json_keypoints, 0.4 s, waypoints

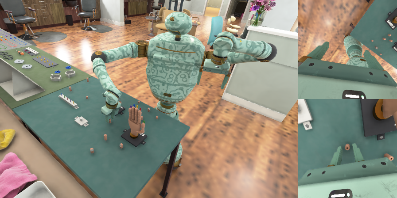R 491 -302 35, -8 -19 -98, -92 38 0, 32. L 391 223 343, 0 1 -100, 0 -100 -1, 110. Base. Camera 1187 72 749, -80 -16 -58, -25 97 7
{"right": {"points": [501.1, -279.8, 152.8, 515.4, -312.2, 35.2, 467.2, -292.2, 35.4]}, "left": {"points": [391.0, 221.7, 463.0, 390.8, 157.5, 342.6, 390.8, 287.5, 343.4]}, "base": [0.0, 0.0, 0.000]}

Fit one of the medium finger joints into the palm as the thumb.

{"right": {"points": [500.4, -280.8, 140.0, 515.4, -313.2, 22.5, 467.2, -293.2, 22.4]}, "left": {"points": [390.6, 222.4, 463.0, 390.8, 157.4, 343.0, 390.7, 287.4, 343.0]}, "base": [0.3, 0.2, 0.000]}
